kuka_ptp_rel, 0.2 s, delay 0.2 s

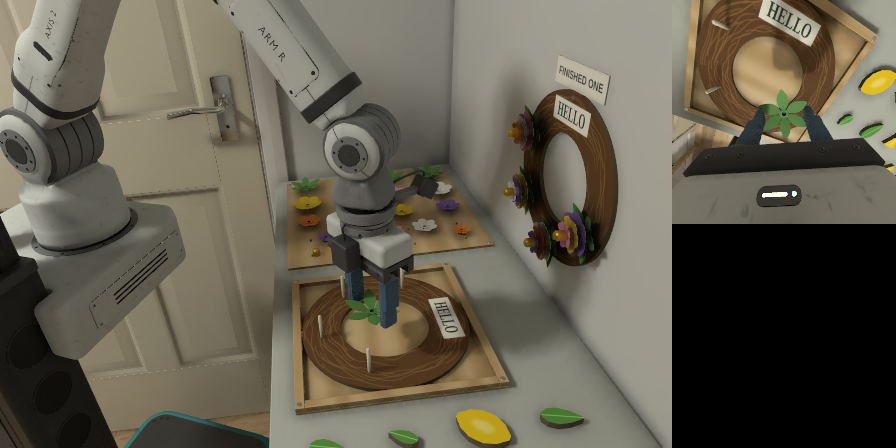R joints 95 34 110 0 36 -60, 19 -503 80, 0 0 -100, -57 -82 0, 56. Torso joints 526. Base. Camera -473 -663 499, 81 33 -50, 33 -94 -8

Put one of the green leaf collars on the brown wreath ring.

PTP_REL {A1 0.31, A2 0.06, A3 -0.23, A4 -0.01, A5 0.15, A6 -0.31}
GRIP(54.6)
